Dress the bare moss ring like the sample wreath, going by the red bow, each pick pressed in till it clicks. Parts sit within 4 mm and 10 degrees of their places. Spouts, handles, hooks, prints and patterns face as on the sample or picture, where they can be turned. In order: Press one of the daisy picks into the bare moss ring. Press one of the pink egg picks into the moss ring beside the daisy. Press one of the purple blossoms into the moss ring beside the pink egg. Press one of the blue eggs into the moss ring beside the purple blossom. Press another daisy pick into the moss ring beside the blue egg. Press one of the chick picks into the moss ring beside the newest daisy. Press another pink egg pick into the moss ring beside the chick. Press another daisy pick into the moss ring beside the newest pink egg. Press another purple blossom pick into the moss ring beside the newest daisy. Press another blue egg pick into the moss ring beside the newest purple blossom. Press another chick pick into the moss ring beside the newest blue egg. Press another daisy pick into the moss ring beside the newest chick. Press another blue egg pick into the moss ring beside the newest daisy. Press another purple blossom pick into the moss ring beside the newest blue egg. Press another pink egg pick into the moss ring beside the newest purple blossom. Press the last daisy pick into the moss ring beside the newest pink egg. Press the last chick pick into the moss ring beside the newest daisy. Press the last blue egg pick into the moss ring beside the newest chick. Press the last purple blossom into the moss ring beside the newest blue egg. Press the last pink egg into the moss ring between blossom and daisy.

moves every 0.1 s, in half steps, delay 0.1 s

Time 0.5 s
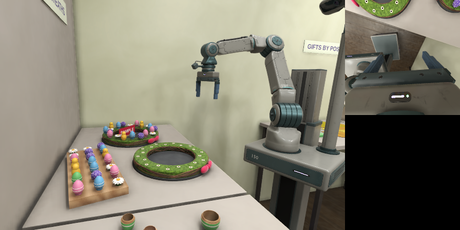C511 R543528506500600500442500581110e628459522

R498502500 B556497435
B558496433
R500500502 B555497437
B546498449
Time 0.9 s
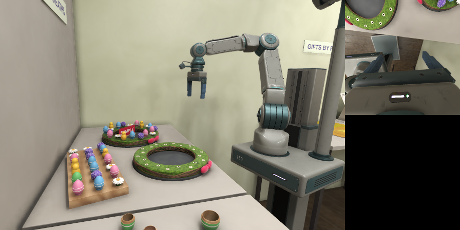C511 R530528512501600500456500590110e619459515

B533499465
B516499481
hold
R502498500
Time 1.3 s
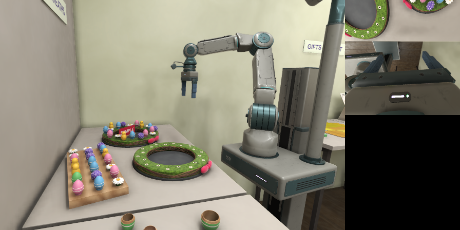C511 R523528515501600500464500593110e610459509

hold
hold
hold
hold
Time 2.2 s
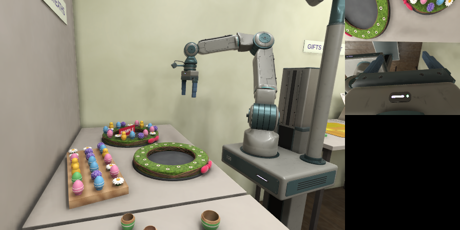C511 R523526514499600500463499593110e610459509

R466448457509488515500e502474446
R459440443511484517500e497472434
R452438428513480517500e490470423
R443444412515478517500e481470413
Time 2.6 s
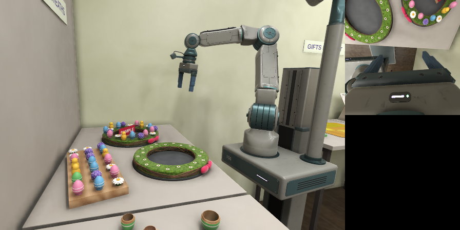C511 R515515504487599507455488588110e610452494

R436454397515474515500e471472406
R428468381513470513500e460478403
R423488370511466509500e448484402
R419512362510464505500e436492405
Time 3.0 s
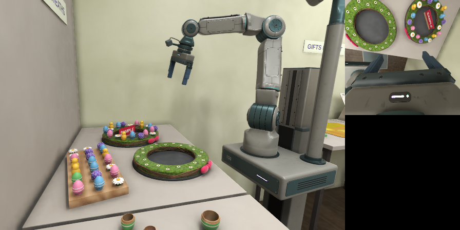C511 R503506486477596513443475578110e605448479

R418536356506464502500
R420558356502464498500
R425578358498462494500e408514431
R431594363493464492500e403522445
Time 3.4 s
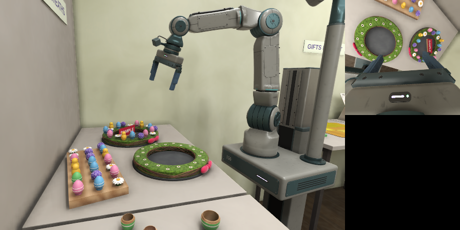C511 R485514454473596511423472558110e585449456

R440606370487466489500e399528460
R450610376483470487500e401534470
R461604389479474490500e408534483
R470594402477478490500e417536494
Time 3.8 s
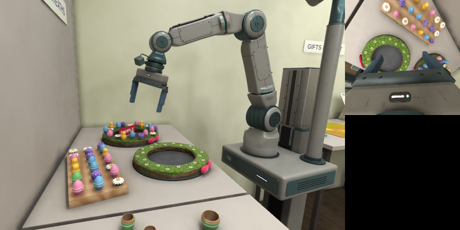C511 R473536427480598497410483540110e564455450

R477582416477482490500e426536502
R484570427477486492500e436534507
R489556439477490494500e447530510
R492542452481492493500e457524511
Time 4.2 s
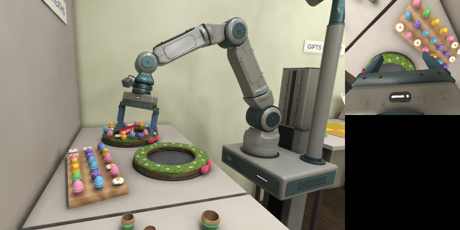C511 R468551412487597482405493532110e553461450

R493528464486494495500e469520509
R496516478490496499500e481512508
R499508490
R500502498498500500500
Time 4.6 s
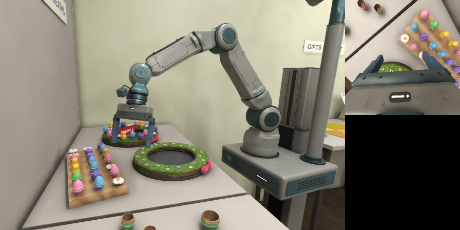C511 R467558404491595471404500528110e546465452

hold
hold
hold
R495498490500500500460
R490504479500500500460
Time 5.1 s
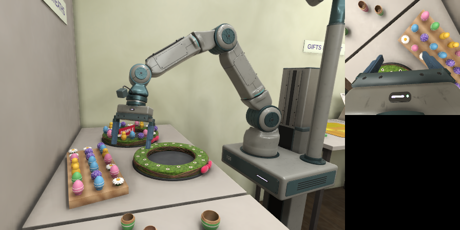C511 R467558404491595470404500528110e546465452

R483534463502500500460
R478562456502502498467
R478564456
R481548461
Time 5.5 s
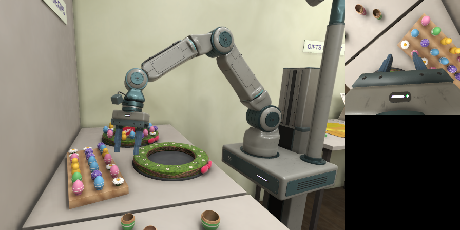C511 R464564397492595471404500528047e540470448

R486530473
R490522481
R495512492
hold
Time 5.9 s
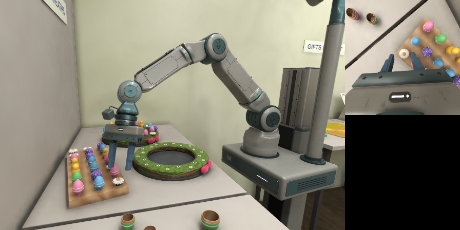C511 R460572391492595471404501528047e535476443

hold
R500500500
R500504500
R496528500
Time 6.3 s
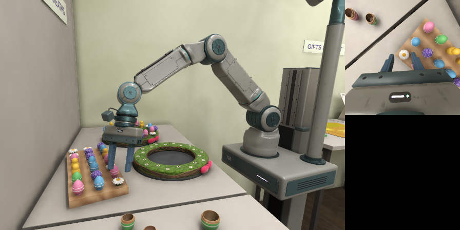C511 R460573391492595471404501528047e535476443

R492552501
R492554501
R496538500
R500518502
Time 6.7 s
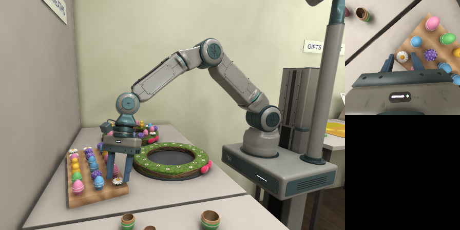C511 R459582391492595471404501528047e531481443

hold
R500500500
R502498500500500500473
hold
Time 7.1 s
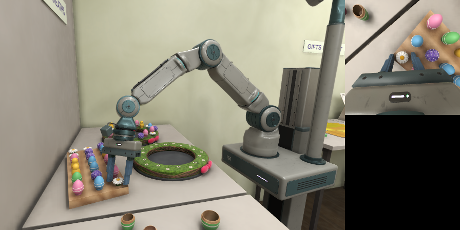C511 R459583391492595471404501528046e530481443

hold
hold
R500496500
R500478500
R500454500
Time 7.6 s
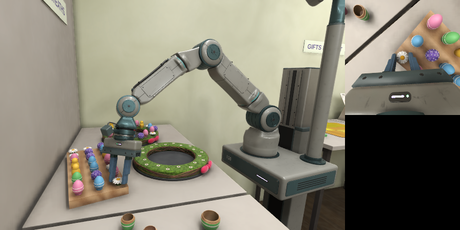C511 R459582391492595471404501529033e531481443

R508428505500496500500
R523416514500490500500
R549424530500484500500
R572444542500480500500
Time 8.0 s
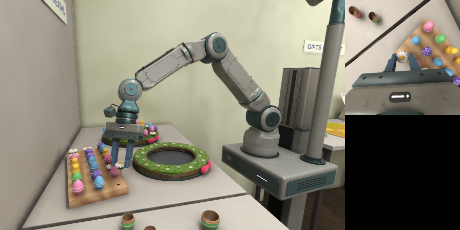C511 R464566394493595470403500523033e539472447

R586470553500480500500
R595488559500478498500
R599500560500478498500
R599502558500478498500
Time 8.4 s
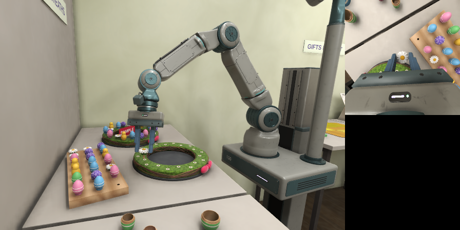C511 R483562405498595469400500508033e552461456

R599500558502478500500
R597500561502478500500
R597500561500476500500
R599500560500476498500
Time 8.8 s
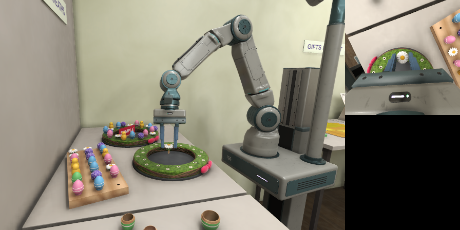C511 R503562417502595470400500492033e566453462

R599500560500478498500
R597500559502478498500
R591506555502478498500
R582516550500480498500
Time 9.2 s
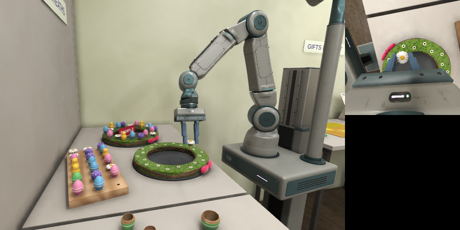C511 R521562428507595470402500478033e579449463

R561536539500484500500
R540550527500490500500
R521550512
R508538505
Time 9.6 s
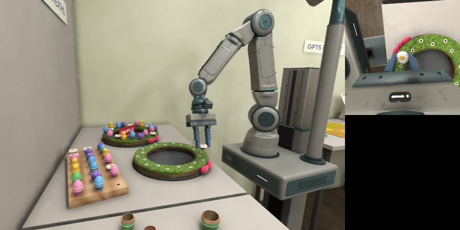C511 R533570434510595471405501469033e584448463

R502520502
hold
hold
hold
